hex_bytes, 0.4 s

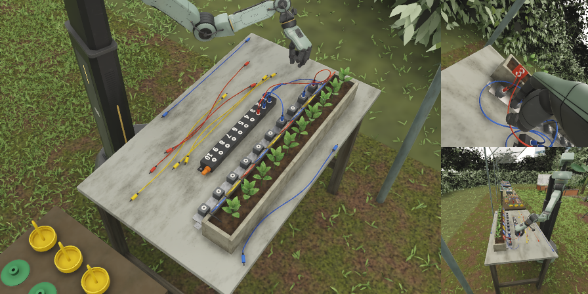R 339 1341 1582, -12 98 -16, 75 -1 -66, 8, tips 19 37 149, 21 75 150, 8 53 90, -13 48 79. Base. Camera 2270, 0 77 63, 100 0 0

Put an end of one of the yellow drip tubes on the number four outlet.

80571584863F4E62E8EE9800800800800800800800800800800800800800800800
